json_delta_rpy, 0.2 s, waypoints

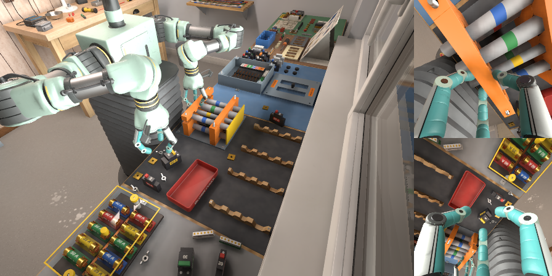R 449 -338 1010, 0 0 -100, -100 -1 0, 50, tips 0 -33 147, 28 17 146, -28 17 147. L 331 58 876, 2 2 -100, 100 -1 2, 35, tips 0 27 147, 21 -13 146, -21 -12 146. Base. Camera 812 -667 1492, -36 61 -70, 88 48 -4

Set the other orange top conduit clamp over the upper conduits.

{"right": {"position": {"x": 0.0, "y": 0.1, "z": 0.1}, "thumb": {"thumb_x": 0.0, "thumb_y": 0.0, "thumb_z": 0.1}, "index": {"index_x": 0.1, "index_y": 0.0, "index_z": -0.1}, "middle": {"middle_x": 0.3, "middle_y": 0.1, "middle_z": -0.8}}, "left": {"position": {"x": -0.5, "y": 0.6, "z": -9.1}, "rotation": {"roll": -0.1, "pitch": -0.4, "yaw": 0.0}, "grip": 0.14, "thumb": {"thumb_x": 0.0, "thumb_y": -6.7, "thumb_z": -2.3}, "index": {"index_x": -0.2, "index_y": 3.8, "index_z": -0.7}, "middle": {"middle_x": 0.5, "middle_y": 4.4, "middle_z": -1.0}}, "base": {"forward": -0.1, "left": -0.2, "turn_left": 0.0}}
